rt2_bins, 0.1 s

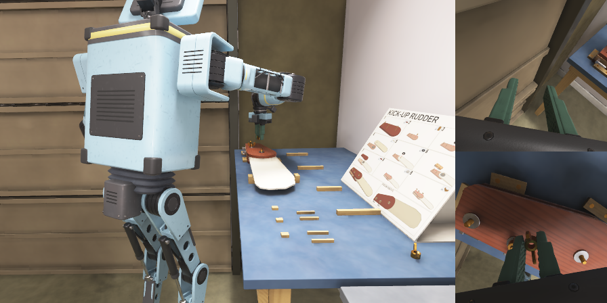R 515 -208 101, 0 1 -100, -29 -96 -1, 16. L 451 216 168, 74 -35 -57, -42 -91 0, 35. Base. Camera -758 -735 348, 85 48 -23, 48 -87 -2

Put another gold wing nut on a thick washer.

0 128 128 128 128 128 128 254 128 128 128 128 128 128 174 129 129 135
